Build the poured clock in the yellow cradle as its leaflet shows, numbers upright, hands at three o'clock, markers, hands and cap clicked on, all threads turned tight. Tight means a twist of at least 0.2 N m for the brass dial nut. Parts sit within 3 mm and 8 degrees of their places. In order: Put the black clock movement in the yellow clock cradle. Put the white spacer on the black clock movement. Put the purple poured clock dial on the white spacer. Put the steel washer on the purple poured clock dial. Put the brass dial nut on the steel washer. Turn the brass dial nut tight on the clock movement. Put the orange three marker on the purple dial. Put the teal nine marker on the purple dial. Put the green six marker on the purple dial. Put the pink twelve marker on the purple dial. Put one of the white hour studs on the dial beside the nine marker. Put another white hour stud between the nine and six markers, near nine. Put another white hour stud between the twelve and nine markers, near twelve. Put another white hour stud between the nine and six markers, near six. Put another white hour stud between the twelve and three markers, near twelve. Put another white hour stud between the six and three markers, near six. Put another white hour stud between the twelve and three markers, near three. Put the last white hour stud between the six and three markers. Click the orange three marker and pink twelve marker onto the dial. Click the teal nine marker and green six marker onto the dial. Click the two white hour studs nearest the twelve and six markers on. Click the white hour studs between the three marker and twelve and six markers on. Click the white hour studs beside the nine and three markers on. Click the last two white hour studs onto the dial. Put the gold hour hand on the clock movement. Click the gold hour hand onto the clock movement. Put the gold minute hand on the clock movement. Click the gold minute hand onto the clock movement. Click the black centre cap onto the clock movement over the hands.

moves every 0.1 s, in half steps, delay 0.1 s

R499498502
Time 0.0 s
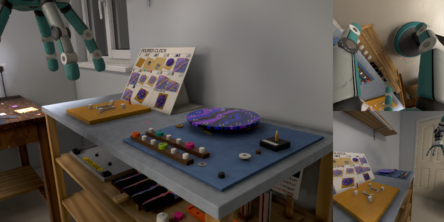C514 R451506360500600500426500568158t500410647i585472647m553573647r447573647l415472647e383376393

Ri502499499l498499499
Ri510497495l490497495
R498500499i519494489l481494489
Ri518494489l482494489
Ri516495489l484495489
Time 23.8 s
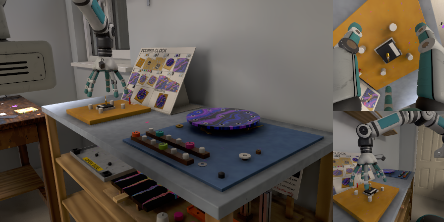C514 R432548547493600495436499576158t500409647i585472647m553572647r448572647l414472646e426445457

R505496493t500509500i495502500m497496500r503496500l505502500
R510498485t500511500i493503500m495494500r505494500l508503500
R518498473t500511500i491503500m494492500r506492500l510503500
R529498460t500508500i490503500m494492500r506492500l510503500
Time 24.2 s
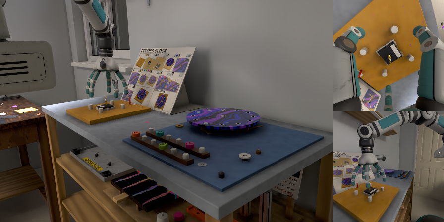C514 R434548545493600495436499576148t500420647i579474647m549567647r451567647l421475647e427444456

R536498449t500506500i490503500m494491500r506492500l510503500
R541500444t500504500i490503500m494491500r506492500l510503500
R543500442502500498500t500504500i490503500m493491500r506492500l511503500
R544500440t500505500i490503500m493491500r506492500l511503500
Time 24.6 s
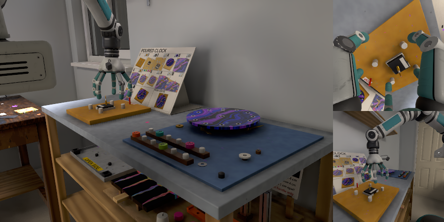C514 R441549536493600495436499576128t500427647i568478647m542557647r458558647l432478647e431434452

R546500438t500507500i490503500m493491500r506492500l511504500
R546500440t500508500i490503500m493491500r506491500l511504500
R543500442t500508500i490504500m493491500r506491500l511504500
R544500440500500498500t500508500i489504500m493490500r506491500l511504500
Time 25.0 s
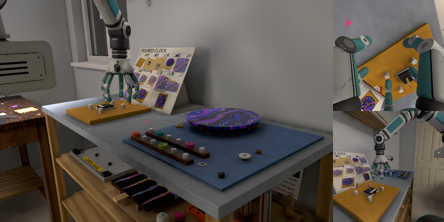C514 R453549522493600496436498576103t500436647i555482647m533545647r466547647l447483647e436425446

R546502440t500508500i489504500m493490500r507491500l511504500
R546500440t500508500i489504500m493490500r507491500l511503500
R544500440500500498500t500509500i489504500m493490500r507490500l511503500
R544500440t500510500i488504500m493490500r507490500l511503500
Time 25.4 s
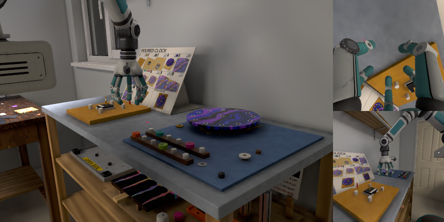C514 R463550509494600497436498576078t500446647i542487647m525534647r473537647l459487647e441419441

R544500440t500511500i488503500m493490500r507490500l512504500
R546500440t500511500i494502500m497495500r507490500l506502500
R545502442500500498500t500511499i494502499m497496499r504495499l506502499
R544502440t500511499i495501499r503496499
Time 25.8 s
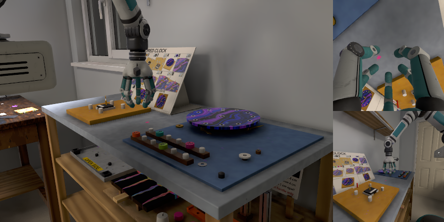C514 R473551496495600497436499576052t500460647i531490647m518525647r482525647l470490647e446414435

R544500440t500506499i498501499l502501499
R544500440500500498500t500507497i488504495m492490495r508489495l512504495
R545500442t500500501i499500500m500500501r500499500l501500500
R546500440t500502501m501501501
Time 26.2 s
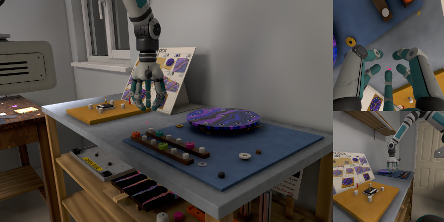C514 R483551483496600498436499576035t500470645i523493645m514519644r486519645l477493644e451411429

R546502440
R544502440500500498500t500503499i496501499m498497499r502497499l504501499
R544500440t500513494i481506491m489484491r512485491l518506491
R544500440500500498500t500501500i500501500m500500501r500501500l499500500
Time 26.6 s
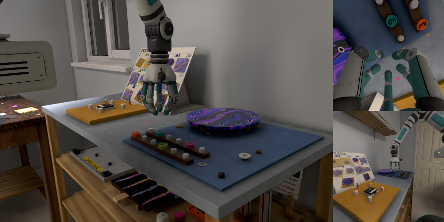C514 R494552471496600498435499576036t500471646i524492646m515520646r485520646l477492645e456409423

R545502442t500498502i506498503m504505503l493498503
R546502440m507510504
R546502440500500498500i506498502
R544500440m501502500r498502501
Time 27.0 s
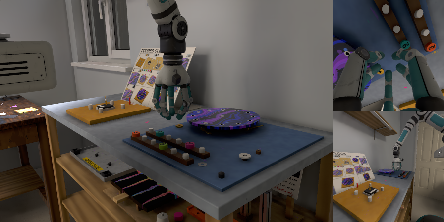C514 R504553458497600498435499576037t500472646i525492647m516521646r485521646l475492646e462408417

R544500440500500498500
R544500440
R545502442
R545502442500500498500
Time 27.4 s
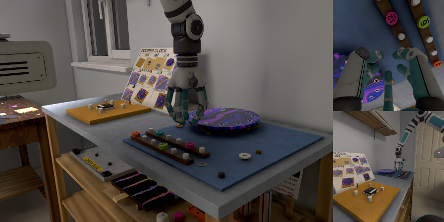C514 R514553445498600499435499576040t500472647i527491647m516523646r484522646l474491647e467408411

R544502440
R544502440
R546502440500500498500
R545500442
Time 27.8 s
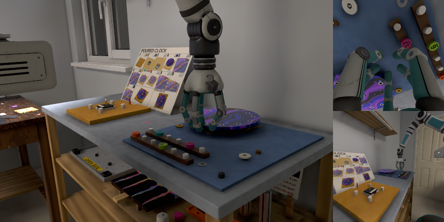C514 R524554432498600499435499576040t500472647i527491647m516523646r484522646l474491647e472409404

R543500442500500498500
R543502442
R543502442
R543500442500500498500
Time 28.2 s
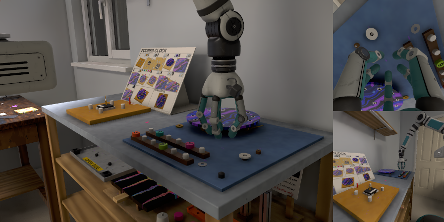C514 R534555419499600500435499576040t500472647i527491647m516523646r484522646l474491647e477410397

R536500449
R531500458
R521500471
R511500483
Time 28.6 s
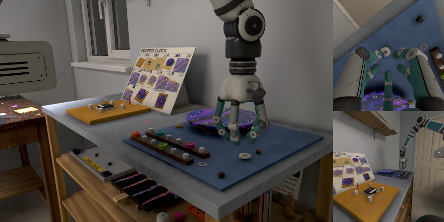C514 R542555409499600500435499576040t500472647i527491647m516523646r483522646l474491647e481413392

R503500492
hold
hold
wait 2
R498498500
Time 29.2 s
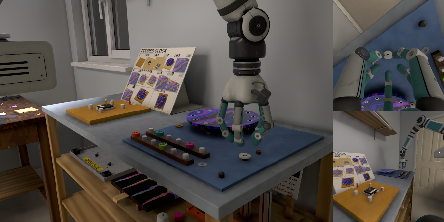C514 R544556408500600500435500576040t500472647i527491647m516523646r483522646l474491647e482413390

R496498501
hold
hold
hold
R501508496
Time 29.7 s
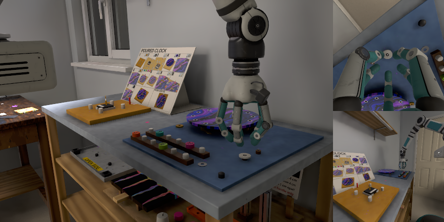C514 R543555408500600500435500576040t500472647i527491647m516523646r483522646l474491647e482413391

R503520496500500498500
R503526496
R501526496
R500526498
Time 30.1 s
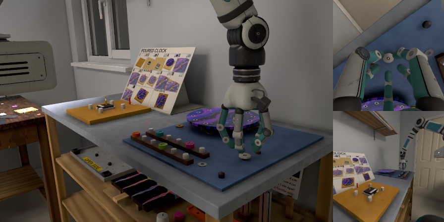C514 R544560408500600500435500576040t500472647i527491647m516523646r483522646l474491647e484415391

R500524498t500502500i498501500m499499500r501499500l502501500
R498520498t500505500i495502500m497496500r503496500l505502500
R498512500t500505500
R498506500t500505500i495502500m497496500r503496500l505502500
